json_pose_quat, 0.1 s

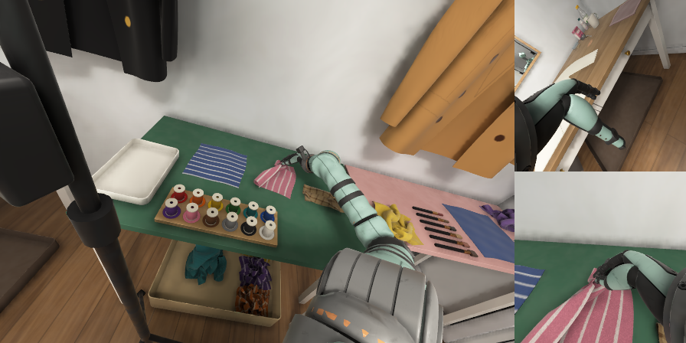R 397 -707 49, 63 21 -75, 26 -97 -5, 0, tips 12 48 101, 18 53 104, 3 53 105. L 666 220 168, 0 0 -100, -99 -16 0, 81, tips 13 10 103, 18 -89 104, 3 -89 105. Base. Head -55 30. Camera 209 -75 501, 32 -71 -63, -78 -57 26
{"right": {"position": [0.397, -0.707, 0.049], "rotation": [0.070, -0.929, -0.112, -0.346], "gripper": 0.000, "thumb": [0.012, 0.048, 0.101], "index": [0.018, 0.053, 0.104], "middle": [0.003, 0.053, 0.105]}, "left": {"position": [0.666, 0.220, 0.168], "rotation": [0.002, 0.762, -0.647, 0.000], "gripper": 0.081, "thumb": [0.013, 0.010, 0.103], "index": [0.018, -0.089, 0.104], "middle": [0.003, -0.089, 0.105]}, "base": [0.000, 0.000, 0.000], "head": [-0.961, 0.523]}

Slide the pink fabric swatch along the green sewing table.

{"right": {"position": [0.381, -0.720, 0.043], "rotation": [0.093, -0.910, -0.135, -0.381], "thumb": [0.016, 0.066, 0.090], "index": [0.017, 0.039, 0.099], "middle": [0.003, 0.045, 0.101]}}
